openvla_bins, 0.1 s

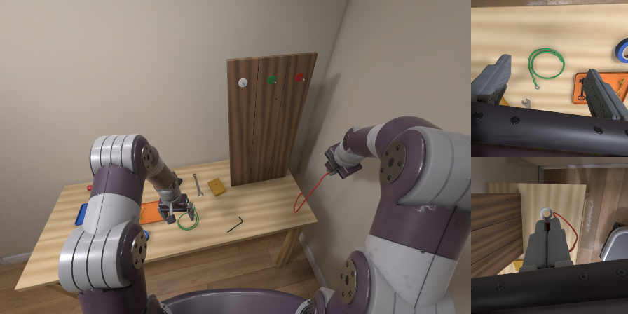R 333 45 685, 14 37 92, 42 82 -39, 6. L -225 238 798, 0 72 70, -100 1 -1, 94. Base. Camera 911, 0 -72 -70

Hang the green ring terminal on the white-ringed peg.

128 128 128 128 128 128 0 128 128 128 128 128 128 255 128 113 127
